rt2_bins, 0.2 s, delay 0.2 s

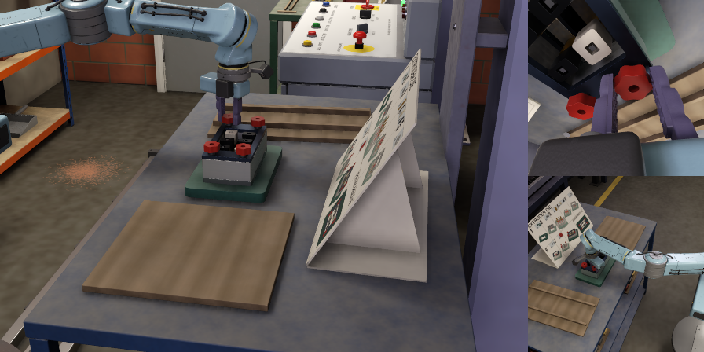R 723 188 99, 0 1 -100, -91 41 0, 29. Base. Camera 1025 -1158 615, -16 89 -43, 98 18 0

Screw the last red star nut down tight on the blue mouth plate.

0 123 126 128 128 127 41 255 128 128 128
